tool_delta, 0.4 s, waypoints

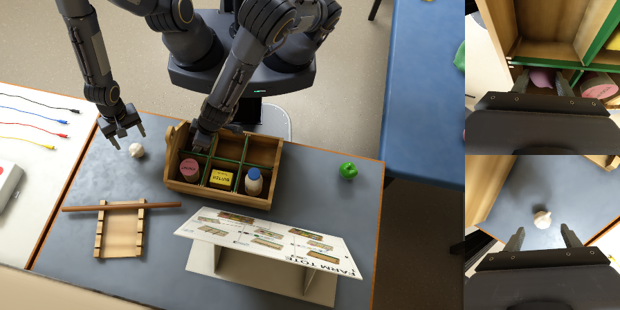R -348 1000 539, 5 99 -9, -86 0 -51, 75. L -141 1042 549, -33 94 7, -22 0 -98, 53. Base. Camera 1892, -3 90 43, 100 3 0

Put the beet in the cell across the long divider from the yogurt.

R500500500 L507500520500499500515 B500500500
